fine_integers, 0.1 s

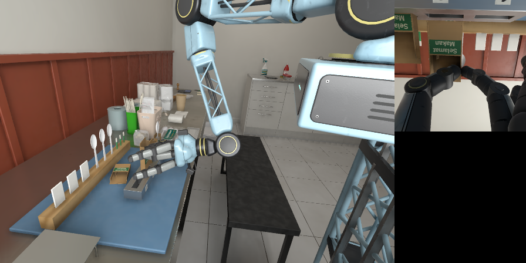R 586 -15 141, 94 27 -21, -27 96 2, 0, tips 0 -11 175, 30 109 168, 0 11 178, -30 114 166. Base. Camera 200 513 482, 34 -86 -37, -92 -39 7
58553,-1537,14123,-2236,17710,2154,0,0,-1140,17486,3034,10944,16838,0,1059,17804,-3034,11378,16621,0,0,0

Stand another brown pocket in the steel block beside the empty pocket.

58564,-1548,13811,-2158,17718,2092,0,0,-928,17406,3034,10875,16896,0,729,17682,-3034,11578,16502,20,0,3
